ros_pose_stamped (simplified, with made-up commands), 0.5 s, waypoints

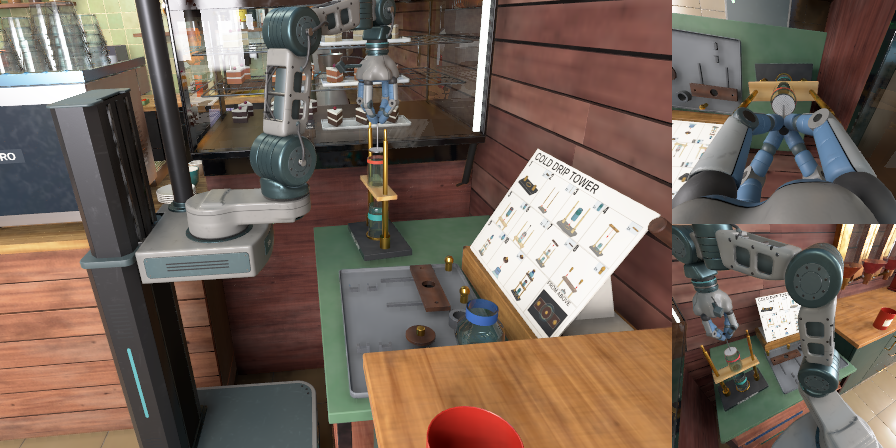R 471 231 375, 0 0 -100, 61 79 0, 8, tips 0 -14 157, 13 0 158, 0 13 157, -13 0 157. Camera 300 -1021 625, 3 91 -41, 100 -6 -4
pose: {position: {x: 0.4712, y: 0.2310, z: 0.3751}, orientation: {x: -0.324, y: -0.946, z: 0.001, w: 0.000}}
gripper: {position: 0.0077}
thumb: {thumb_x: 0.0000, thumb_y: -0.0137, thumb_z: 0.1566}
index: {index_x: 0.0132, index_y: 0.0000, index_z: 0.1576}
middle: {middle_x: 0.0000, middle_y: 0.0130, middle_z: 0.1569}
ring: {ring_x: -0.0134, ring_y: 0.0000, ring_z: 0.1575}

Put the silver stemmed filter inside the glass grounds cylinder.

pose: {position: {x: 0.4705, y: 0.2301, z: 0.3646}, orientation: {x: -0.323, y: -0.946, z: 0.001, w: 0.000}}
gripper: {position: 0.0000}
thumb: {thumb_x: 0.0000, thumb_y: -0.0001, thumb_z: 0.1490}
index: {index_x: -0.0092, index_y: 0.0000, index_z: 0.1437}
middle: {middle_x: 0.0000, middle_y: -0.0072, middle_z: 0.1444}
ring: {ring_x: 0.0090, ring_y: 0.0000, ring_z: 0.1436}
